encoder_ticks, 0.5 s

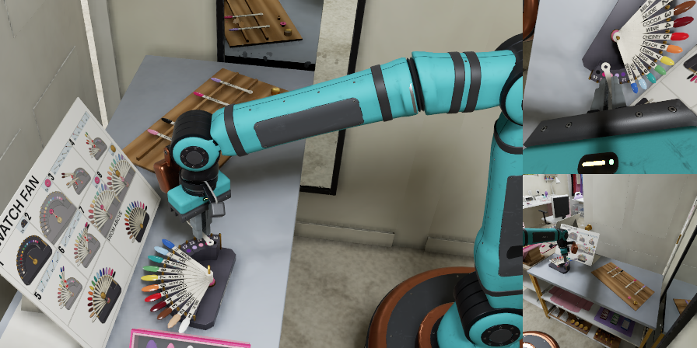R joints 8 5 105 -1 70 50, 686 -86 859, 0 -1 -100, 84 54 -1, 8. Camera 697 738 1729, -11 -74 -66, -99 12 3
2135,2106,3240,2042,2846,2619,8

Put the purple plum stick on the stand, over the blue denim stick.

2092,2109,3249,2050,2832,2666,0
